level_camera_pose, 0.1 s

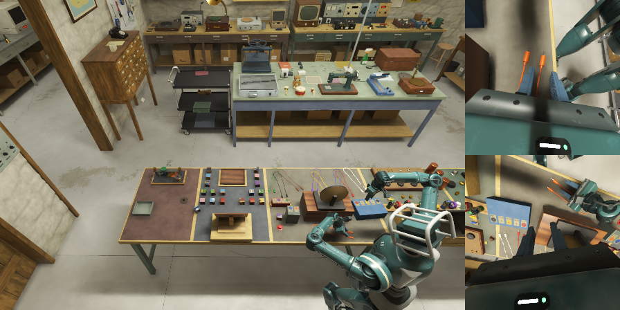R 869 1342 937, 0 100 0, -87 0 -49, 31. L 785 1641 849, 62 76 -16, -24 -1 -97, 31. Base. Camera 2500, -1 71 71, 100 2 0
R717835484500600500413500451031 L696910462562576484476499403031 B500500500

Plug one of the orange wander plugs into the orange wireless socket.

L699912462562576484475499403031
